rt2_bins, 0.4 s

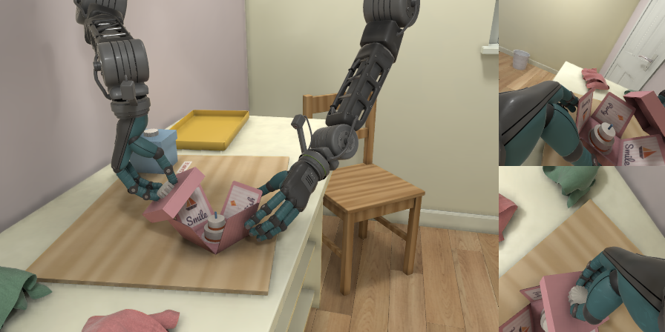R 402 -160 120, -8 63 -77, 12 -77 -63, 28, tips 15 25 124, 21 68 125, 4 69 125, -12 63 122. L 372 -4 56, 11 -84 -52, -99 -13 0, 96, tips 15 8 124, 21 -103 125, 4 -102 126, -12 -103 121. Base. Camera 1108 81 448, -92 -11 -38, -10 99 -4

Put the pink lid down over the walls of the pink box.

0 127 132 128 126 128 128 219 128 128 128 128 128 128 128 128 128 128 128 128 128 125 128 128 128 128 0 128 128 128 128 128 128 128 128 128 128 128 128 128 128 128
